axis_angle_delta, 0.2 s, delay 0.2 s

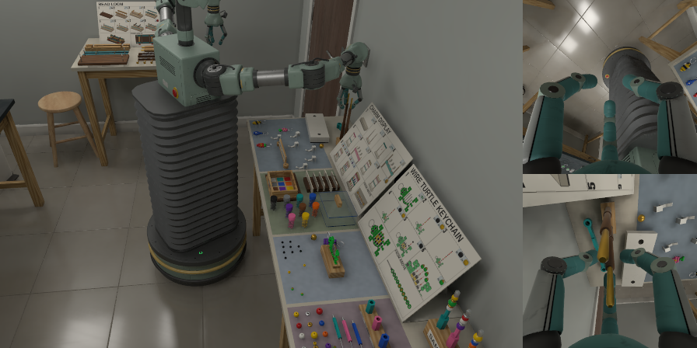R 587 -412 1014, 0 0 -100, -45 89 0, 32, tips 0 -24 146, 21 12 147, -21 12 147. L 331 314 1118, 0 0 -100, 77 -64 0, 40, tips 0 28 147, 24 -14 146, -24 -14 146. Base. Camera -684 -1531 1867, 47 64 -61, 82 -57 3

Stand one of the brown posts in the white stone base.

right position: 0.0 0.1 -0.5; gripper: 3.0; thumb: 0.0 0.2 0.0; index: -0.2 -0.1 0.0; middle: 0.2 -0.1 0.0
left position: 0.0 0.0 0.0; gripper: 4.0; thumb: 0.0 0.0 0.0; index: 0.0 0.0 0.0; middle: 0.0 0.0 0.0
base: 0.0 0.0 0.0
